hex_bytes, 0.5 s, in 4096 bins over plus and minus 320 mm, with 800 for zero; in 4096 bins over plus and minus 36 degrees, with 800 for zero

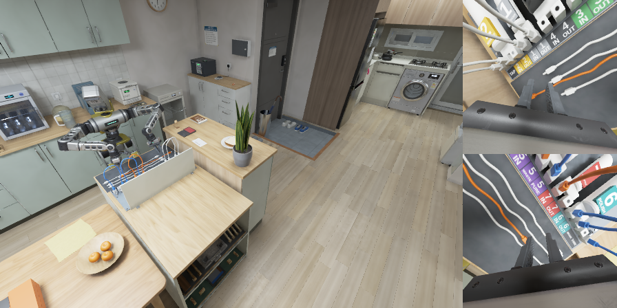R -871 1056 1218, 13 98 -15, 40 -19 -89, 25. L -637 1056 1472, 36 93 -4, -93 36 4, 25. Base. Camera 1151, 0 60 80, 100 0 0

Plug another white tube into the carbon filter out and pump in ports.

5B983483F8565015C9C6D7FD8CF7FA7475A8BE0C6D800800800
